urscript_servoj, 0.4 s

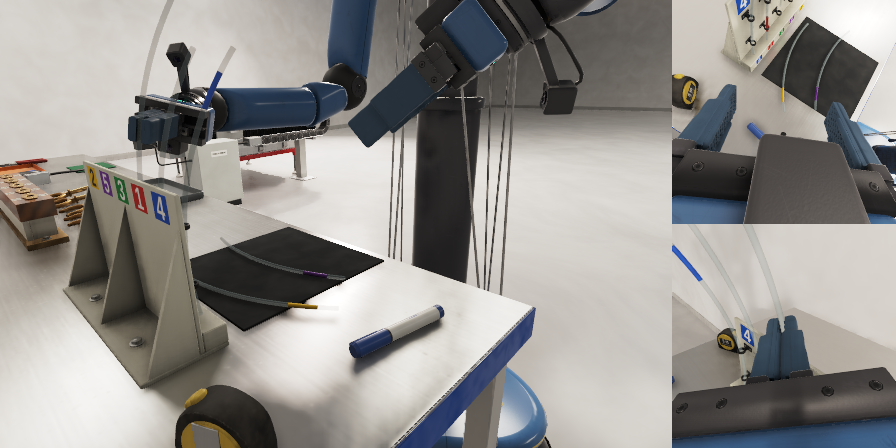R joints 42 3 89 86 -48 79, 580 -444 1084, 99 10 -3, 10 -96 25, 5. L joints -20 50 39 50 -84 -86, 628 -159 1094, -16 -75 -64, -98 21 0, 94. Torso joints 816. Base. Camera 1044 -149 1133, -93 -13 -33, -13 99 -3
servoj([0.7322, 0.0532, 1.5453, 1.5050, -0.8327, 1.3830]) # right
rq_move(242) # right
servoj([-0.3420, 0.8810, 0.6813, 0.8687, -1.4685, -1.4935]) # left
rq_move(0) # left
set_torso([0.816])
set_base([0.000, 0.000, 0.0000])

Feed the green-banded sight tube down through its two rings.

servoj([0.7395, 0.0739, 1.4186, 1.5992, -0.8388, 1.2639]) # right
rq_move(255) # right
servoj([-0.3421, 0.8803, 0.6828, 0.8686, -1.4689, -1.4929]) # left
set_base([0.000, 0.000, 0.0003])
